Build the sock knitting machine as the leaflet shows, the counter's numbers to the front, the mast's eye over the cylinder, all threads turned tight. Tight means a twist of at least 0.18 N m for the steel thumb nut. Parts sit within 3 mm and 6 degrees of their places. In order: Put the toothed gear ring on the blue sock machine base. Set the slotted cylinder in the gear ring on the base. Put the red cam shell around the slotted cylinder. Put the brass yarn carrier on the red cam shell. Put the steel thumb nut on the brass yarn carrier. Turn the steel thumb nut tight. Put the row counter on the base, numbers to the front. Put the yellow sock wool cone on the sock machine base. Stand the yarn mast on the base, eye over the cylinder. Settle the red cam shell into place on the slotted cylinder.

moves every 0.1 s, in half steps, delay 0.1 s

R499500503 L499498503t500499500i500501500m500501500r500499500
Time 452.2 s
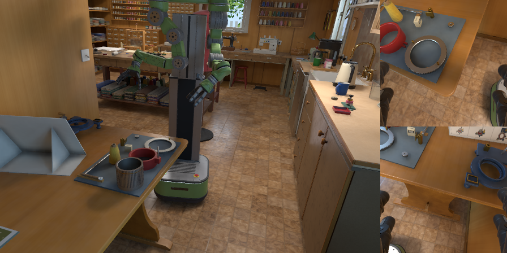C524 R400615678483564425402480506126t518426647i518574647m482574647r482426647e484579705 L505615606432571481490518598126t518574647i518426647m482426647r482574647e544572695

R493494486t500506500i500494500m500494500r500506500 L513492494500492500500t500494500i500506500m500506500r500494500
R482488462499502498500t500512500i500489500m500489500r500511500 L536482481501482502500t500488500i500512500m500512500r500488500
R469480439498504497500t500511500i500489500m500489500r500511500 L557470469502470503500t500489500i500512500m500512500r500488500
R462474425498506497500t500509499i500490499m500490499r500511499 L573460461502462506500t500491500i500511500m500511500r500489500
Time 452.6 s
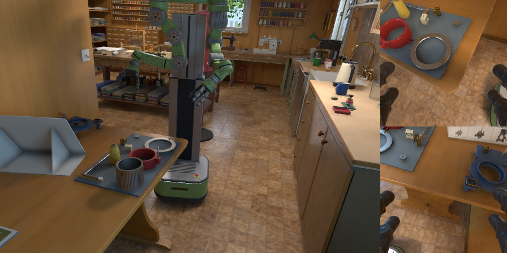C524 R397614673483564425402481506114t518435647i518565647m482565647r482435647e484579709 L510613603433570476482517597114t518565647i518435647m482435647r482565647e544572696

R458470415496506498500t500506500i500489500m500489500r500511500 L579456457502456506500t500494500i500511500m500511500r500489500
R460468411496506498500t500505500i500489500m500489500r500511500 L582456457502454506500t500495500i500511500m500511500r500489500
R461466408496506498500t500505500i500488500m500488500r500512500 L582458460502454506500t500495500i500511500m500511500r500489500
R461464408496508498500t500507500i500489500m500489500r500511500 L582456460502454506500t500493500i500511500m500511500r500489500
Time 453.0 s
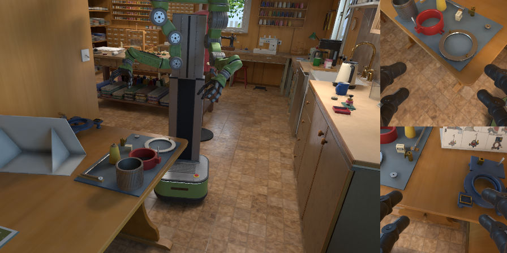C524 R389608655482564425402484510093t518443647i518552647m482552647r482448647e474583723 L526604594440568457453513587092t518556647i518448647m482448647r482552647e546570696

R461464408496508498500t500508500i500489500m500489500r500511500 L583454462502452506500t500492500i500511500m500511500r500489500
R463464409495508496500t500508500i500488500m500488500r500512500 L584454463499452506500t500491500i500512500m500512500r500488500
R463460409495508496500t500509500i500488500m500488500r500512500 L584456468499452506500t500491500i500512500m500512500r500488500
R466458410495508496500t500509500i500488500m500488500r500512500 L585454469497452507500t500491500i500512500m500512500r500488500
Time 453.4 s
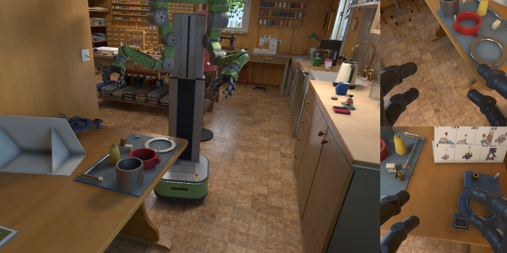C524 R381601636479563425402487516070t518453647i518539647m482539647r482462647e458587724 L544595586454566440426510567069t518546647i518462647m482462647r482538647e548568695

R467456411497508495500t500509500i500495500m500495500r500505500 L587452471497452507500t500492500i500505500m500505500r500495500
R470454412497508495500t500511500i500495500m500495500r500505500 L586454474497450507500t500489500i500505500m500505500r500495500
R473450412495510496500t500512500 L585452477496450505500t500488500
R477448415495510496500t500505499i500490498m500490498r500510498 L585452479496450505500t500491498i500517496m500517496r500483496
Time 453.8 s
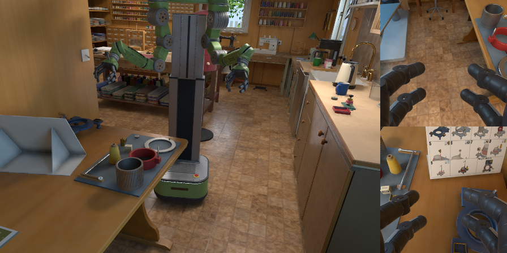C524 R375592617477562425403490521049t518465647i518530647m482530647r482470647e442587713 L562586579474563427408506538048t518534647i518470647m482470647r482530647e549566694

R482444416494510494500t500515496i500474492m500474492r500526492e448486436 L583452481496452505500t500498500i500501500m500501500r500499500
R489438418494512494500t500503499i500497499m500497499r500503499e453482433 L585452484495450503500t500499500
R496434426491514494500t500500501i500508502m500508502r500492502e463478438 L584456485495452503500
R504430435491514494500e473476441 L579454488493454504500
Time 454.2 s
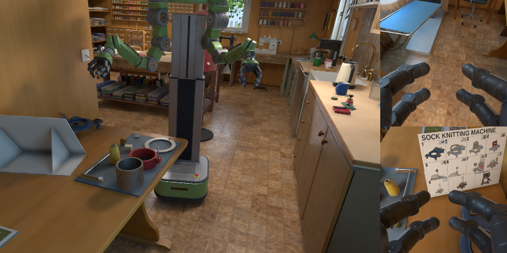C524 R371581600474560424404495529025t518476645i518516644m482516644r482484644e431583700 L580576575498560420400503504039t518529647i518474647m482474647r482526647e551564692

R513440451494512494500 L567462492495460503500i500499500m500499500r500501500
R517450467495510496500 L553470496496468501500
R513468487 L533480499497480499500
R506482498497502499500
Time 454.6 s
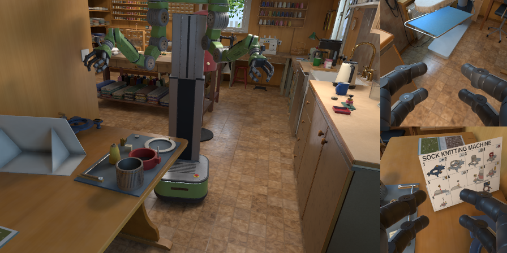C524 R374570590470558424407500537040t518472647i518528647m482528647r482473647e427579690 L593569573517558420402500479040t518528647i518472647m482472647r482528647e553561689

hold
hold
L498500501
R500500500
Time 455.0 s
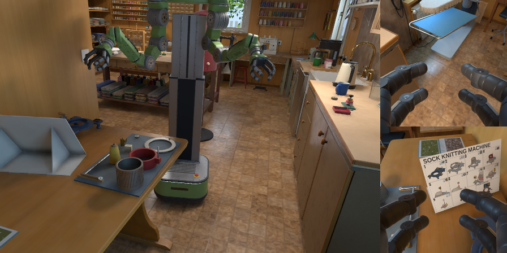C524 R374569590469557424407500537040t518472647i518528647m482528647r482472647e427578690 L594569573518558420403500477040t518528647i518472647m482472647r482528647e553561688

B501500500
B507498500
B518494501
B531490501
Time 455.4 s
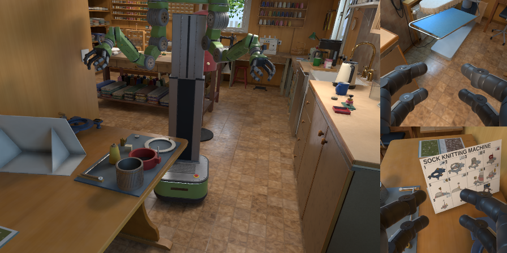C524 R374568589469557424407500537040t518472647i518528647m482528647r482472647e427578689 L594568572518557420403500478040t518528647i518472647m482472647r482528647e552561687

B541487501
B547486501
R495508489 B550485502
B548485502
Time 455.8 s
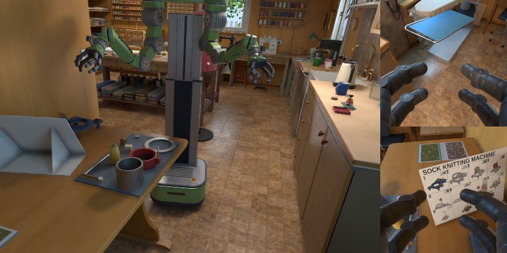C524 R367569571470557424407500537040t518472647i518528647m482528647r482472647e421578673 L588569555519558420403500477040t518528647i518472647m482472647r482528647e547561673

B543486502
B533490501
B522493500
hold
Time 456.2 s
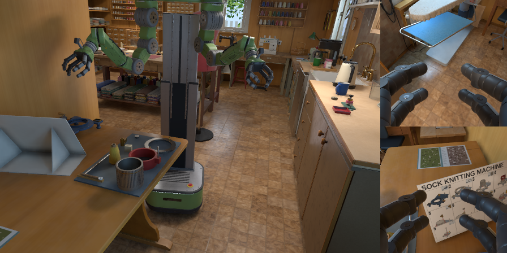C524 R361569554470558424407500536040t518472647i518528647m482528647r482472647e415578656 L582569539519558421403500477040t518528647i518472647m482472647r482528647e540561656

hold
hold
hold
hold
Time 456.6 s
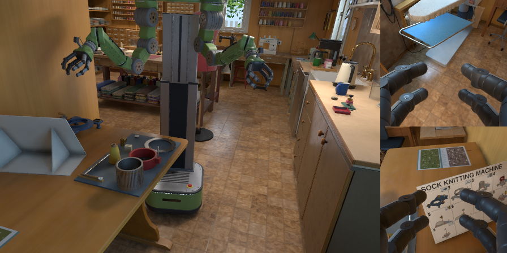C524 R361568555470557423407500536040t518472647i518528647m482528647r482472647e414579654 L582568540519557420403500477040t518528647i518472647m482472647r482528647e539561654

hold
hold
hold
hold
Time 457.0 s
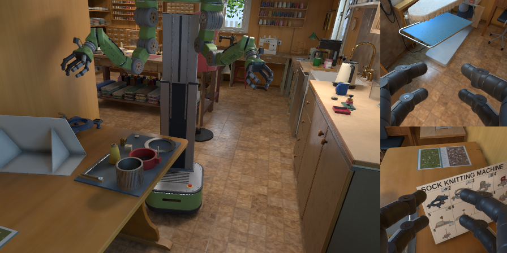C524 R361569553470557424407500536040t518472647i518528647m482528647r482472647e414578654 L581569538519558421403500477040t518528647i518472647m482472647r482528647e539561653

hold
hold
R523520502506496498500 L478516503506500501500
R547544498514492496500 L451536502512502504500
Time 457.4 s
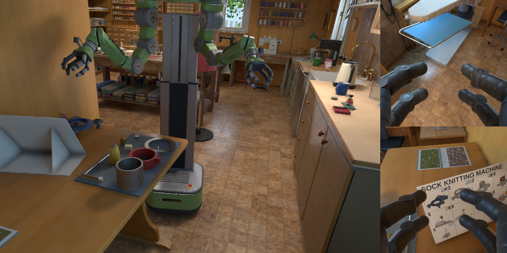C524 R362569554470557424407500536040t518472647i518528647m482528647r482472647e414578654 L582569539519558420403500477040t518528647i518472647m482472647r482528647e539561654

R567560499521490491500 L428552504518502505500
R579560503523488492500 L417554509519502504500
R589562508523486492500 L409554515519502504500
R593558510524486493500 L408548518519502504500
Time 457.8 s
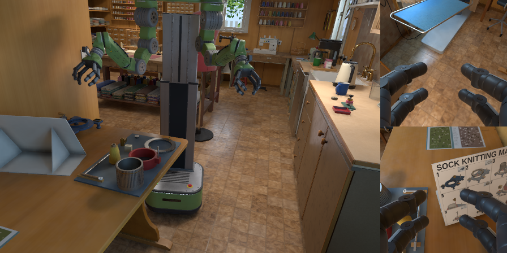C524 R376581554479569431404500529040t518472647i518528647m482528647r482472647e418579655 L566580540516568428402500478040t518528647i518472647m482472647r482528647e536562655

R593556513524486493500 L408546521521504506500e483510499
R595554513524486493500 L407546523521504506500e484512498
R595556516524488493500 L406546524521502506500e483508499
R595554516523488494500 L405544527519502504500
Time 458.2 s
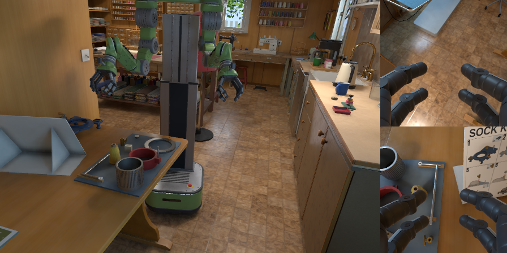C524 R396593557488581442402499520040t518472647i518528647m482528647r482472647e423581657 L547590544513577438402500480040t518528647i518472647m482472647r482528647e532564657

R593556520523486494500 L407544531519504504500
R592556523523486494500 L408544535521504506500
R589558525526488495500 L409544537521502506500
R587564526525488498500 L411546540519502504500
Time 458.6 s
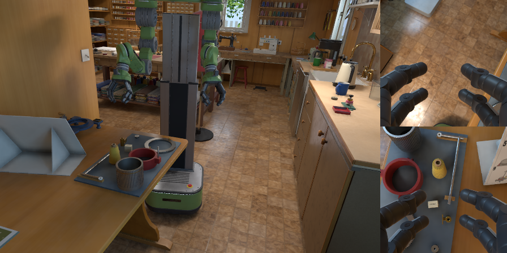C524 R415606561495589455401500511040t518472647i518528647m482528647r482472647e428581659 L527599550510585449402500481040t518528647i518472647m482472647r482528647e528563657

R583566524525486498500e517506496 L414546540519502504500
R579572524525486498500e514508493 L414548540521504506500
R572578524525486498500e515506490 L417552541521504506500
R566586523525486498500e513504487 L421556543519502504500
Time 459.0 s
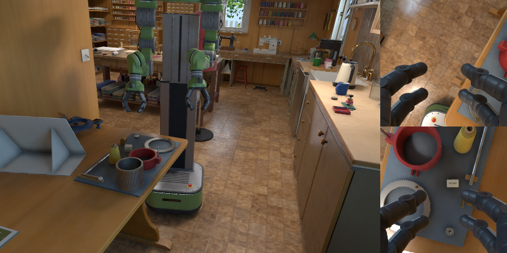C524 R432620566498596472400499502040t518472647i518528647m482528647r482472647e431582658 L509610559507592461401501483040t518528647i518472647m482472647r482528647e525563657

R557592520525488498500e511504481 L425562545519502504500
R547598517523488499500e511506473 L428566543521502506500e483496485
R532598512522488500500e509504470 L434572542522504504500e481496479
R523594509520488501500e504500481 L439576538522504504500e479504476
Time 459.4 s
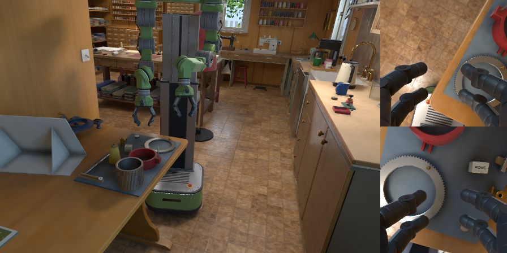C524 R443640571500599489400500493040t518472647i518528647m482528647r482472647e434583655 L494623567505597474401501484040t518528647i518472647m482472647r482528647e522563655

R513578506514492500500 L447584535522502504500
R505556504510494501500 L455588530521502506500
R501528502 L467592522521502506500
L478590517519502504500
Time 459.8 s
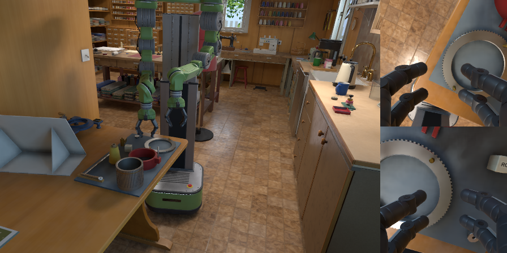C524 R445655572500600500401500487040t518472647i518528647m482528647r482472647e435582648 L483641574502599490401501486040t518528647i518472647m482472647r482528647e517565650

R499500503500500500500 L489572509514502503500
L496552505509502503500
L501528502
R501498502
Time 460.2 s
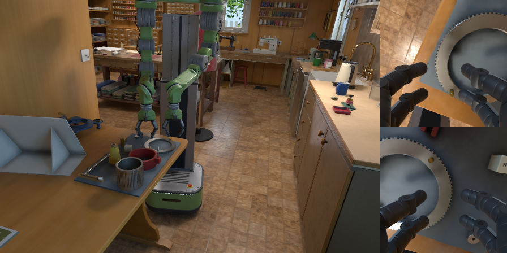C524 R445656572500600500401500487040t518472647i518528647m482528647r482472647e435582648 L481655576500600500401500487040t518528647i518472647m482472647r482528647e514567642

hold
hold
hold
hold
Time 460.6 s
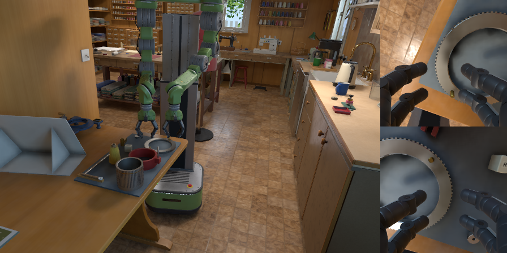C524 R445656572500600500401500487040t518472647i518528647m482528647r482472647e435582648 L481656576500600500401500487040t518528647i518472647m482472647r482528647e514568642

R502516499 L500518500
R502536499 L500536500
R502548499 L500548500
R500548500 L499548498500500500500
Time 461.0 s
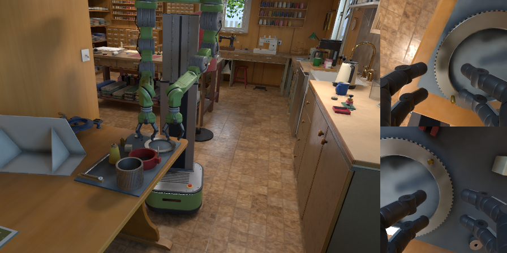C524 R445661571500600500401500487040t518472647i518528647m482528647r482472647e435582647 L481660576500600500401500487040t518528647i518472647m482472647r482528647e513569641

R500542500499500498500 L500542500
R499534503 L501532502
R499524503 L502526503
R501518502 L501518504
